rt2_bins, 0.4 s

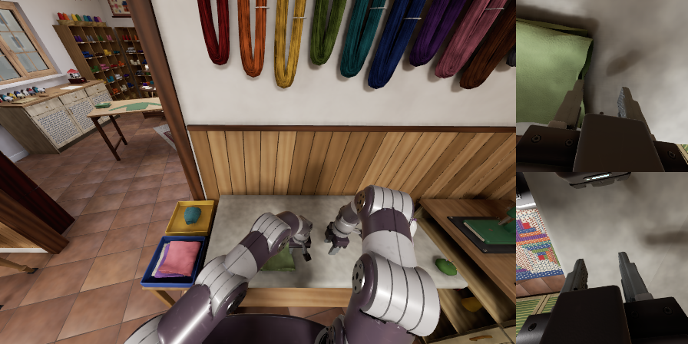R 434 -319 969, -1 6 -100, 100 0 -1, 46. L 455 -184 894, 5 -6 -100, -3 -100 6, 50. Base. Camera 41 9 1717, 78 0 -63, 0 -100 0

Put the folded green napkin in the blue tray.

0 128 128 128 128 128 128 131 129 163 140 127 130 128 120 128 128 128
